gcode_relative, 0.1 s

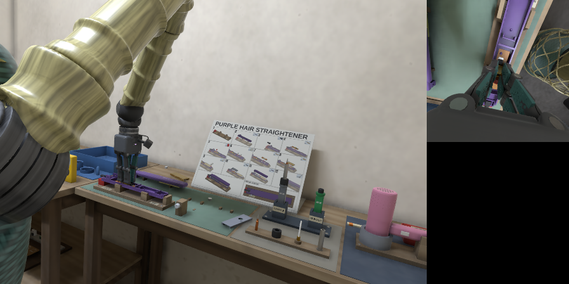R 578 95 62, 0 0 -100, -100 -7 0, 11. Base. Camera -101 -634 368, 85 50 -16, 52 -85 10

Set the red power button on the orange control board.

G91 G1 X0.0 Y0.0 Z0.0 A0.0 B0.0 C0.0 S8.2
